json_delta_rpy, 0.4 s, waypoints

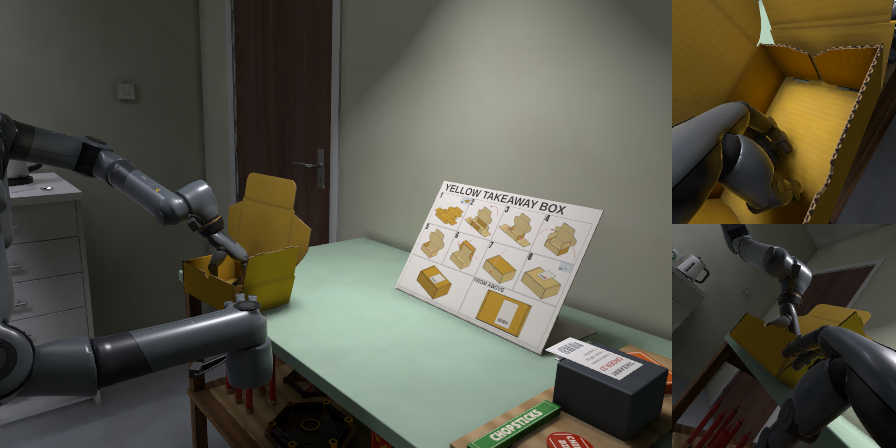R 478 -207 799, 32 69 -65, 26 60 76, 96, tips 17 -13 122, 29 106 123, 6 101 125, -18 107 121. L 544 -17 824, -21 8 -97, -89 40 23, 29, tips 17 -25 123, 26 -73 125, 6 -68 125, -15 -69 121. Base. Camera 56 -1101 1261, 58 78 -23, 80 -60 2

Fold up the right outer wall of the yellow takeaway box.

{"right": {"position": {"x": 37.2, "y": -4.3, "z": 49.8}, "rotation": {"roll": -14.0, "pitch": 7.0, "yaw": 20.4}, "thumb": {"thumb_x": 0.1, "thumb_y": 0.0, "thumb_z": -0.5}, "index": {"index_x": -0.3, "index_y": -0.7, "index_z": -0.1}, "middle": {"middle_x": 0.0, "middle_y": 11.4, "middle_z": -2.0}, "ring": {"ring_x": 0.3, "ring_y": 0.2, "ring_z": 0.3}}, "left": {"position": {"x": -3.9, "y": 1.6, "z": -15.8}, "rotation": {"roll": 0.8, "pitch": 1.7, "yaw": -0.2}, "grip": 0.39, "thumb": {"thumb_x": -0.2, "thumb_y": 0.3, "thumb_z": 0.0}, "index": {"index_x": 1.6, "index_y": -17.1, "index_z": 1.8}, "middle": {"middle_x": 0.0, "middle_y": 0.4, "middle_z": 0.1}}, "base": {"forward": -0.1, "left": 0.0, "turn_left": 0.0}}
